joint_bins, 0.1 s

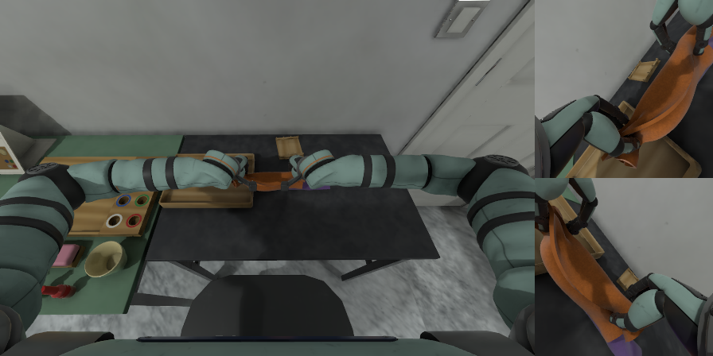R joints 65 47 -77 115 52 -84 106, 475 -85 874, 5 1 -100, 98 18 5, 11, tips 13 26 105, 17 50 106, 4 49 105. L joints 62 45 -73 114 52 -87 104, 474 78 875, 5 -1 -100, -98 18 -5, 17, tips 13 -21 105, 18 -51 106, 3 -51 106. Torso joints 270. Base. Head 0 50. Camera 120 0 1385, 56 0 -83, 0 -100 0

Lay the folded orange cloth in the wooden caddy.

128 128 128 128 128 128 128 25 128 128 128 128 128 128 128 128 128 128 128 128 128 128 128 128 7 128 128 128 128 128 128 128 128 128 128 128 132 128 128 128
